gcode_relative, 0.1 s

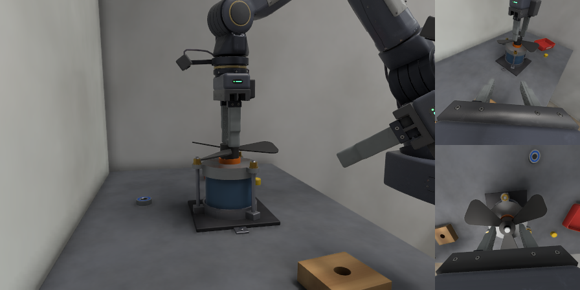R 510 -279 153, 0 0 -100, -24 -97 0, 50. L 443 -35 157, 35 -77 -53, -91 -41 0, 56. Base. Camera 790 268 235, -41 -90 -15, -91 42 -1

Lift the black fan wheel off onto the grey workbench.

G4 P0
